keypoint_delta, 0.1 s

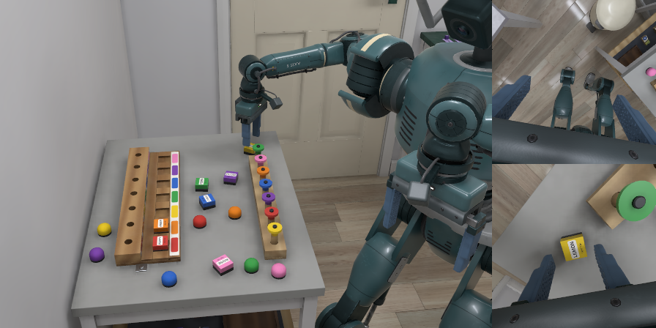R 16 766 1296, 0 100 -2, -45 -2 -89, 53. L 259 511 572, 0 100 0, -64 0 77, 110. Base. Camera 819, 0 55 83, 100 0 0

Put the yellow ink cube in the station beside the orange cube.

R500505500 B500500500
